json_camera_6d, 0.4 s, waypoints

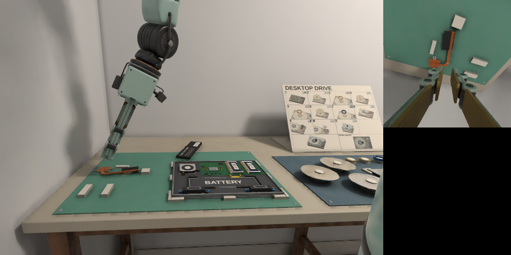R -237 64 567, -43 90 9, 26 22 -94, 20. Base. Camera 288, 1 -97 -25
{"arm": {"position": [-0.237, 0.064, 0.567], "rotation": [0.864, 0.379, 0.332, 0.265, 0.219, -0.939], "gripper": 0.020}, "base": [0.000, 0.000, 0.000]}

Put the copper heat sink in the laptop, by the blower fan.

{"arm": {"position": [-0.236, 0.112, 0.580], "rotation": [0.863, 0.381, 0.332, 0.265, 0.219, -0.939], "gripper": 0.020}, "base": [0.000, 0.000, 0.000]}
